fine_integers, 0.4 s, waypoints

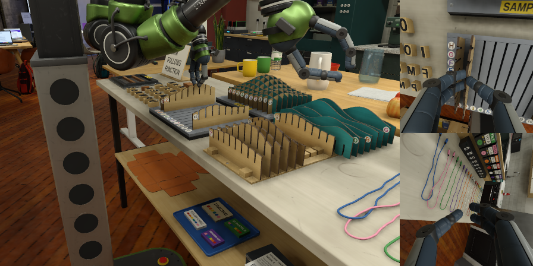R 336 -488 286, 57 -58 -59, 41 -42 81, 12, tips 0 -15 145, 12 14 147, -12 14 147. L 357 222 117, -2 17 -99, 14 -97 -17, 0, tips 0 7 144, 12 -7 146, -12 -8 146. Base. Camera -100 -905 381, 35 86 -36, 92 -38 -1
33627,-48837,28631,20677,8401,4296,1184,0,-1528,14549,1152,1367,14663,-1151,1366,14663,35659,22207,11656,-29609,-2181,121,0,0,716,14426,1151,-748,14592,-1152,-771,14561,0,0,0

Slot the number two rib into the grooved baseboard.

33575,-48842,28642,20668,8396,4303,1253,0,-1555,14558,1152,1449,14709,-1151,1449,14709,35270,22151,11011,-29623,-2214,-254,0,0,-1498,13208,1151,1430,13402,-1151,1405,13374,-5,-5,0
